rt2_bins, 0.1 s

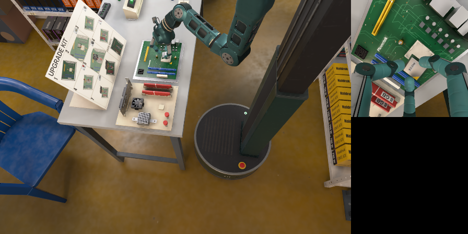R 426 -126 69, 15 8 -99, -97 -16 -16, 32, tips 0 -18 149, 23 14 152, -23 14 152. Base. Camera 158 593 968, 15 -39 -91, -98 -18 -9

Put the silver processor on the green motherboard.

0 128 125 124 127 116 121 226 128 128 128 128 128 128 128 128 128 128 128 128
